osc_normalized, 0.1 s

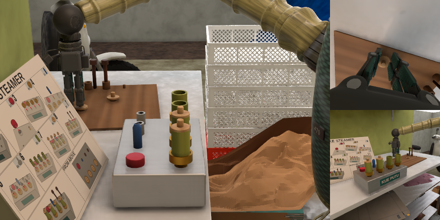R 762 -440 48, -1 0 -100, -10 -100 0, 28. Camera 732 1112 581, -14 -92 -35, -99 16 -2

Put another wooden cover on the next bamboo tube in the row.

[0.004, -0.001, -0.012, 0.000, 0.000, 0.000, 0.51]
